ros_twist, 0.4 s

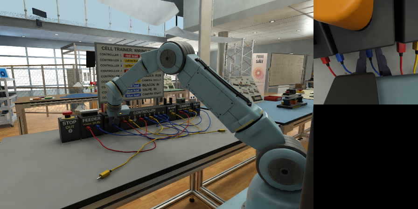R 711 215 61, 44 0 -90, 0 -100 0, 21. Base. Camera -112 507 293, 81 -56 -17, -57 -82 -1

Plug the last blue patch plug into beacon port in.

twist: {linear: {x: -0.009, y: 0.004, z: 0.040}, angular: {x: -0.01, y: -0.02, z: 0.02}}
gripper: {position: 0.021}
cmd_vel: {linear: {x: 0.000, y: 0.000}, angular: {z: 0.000}}
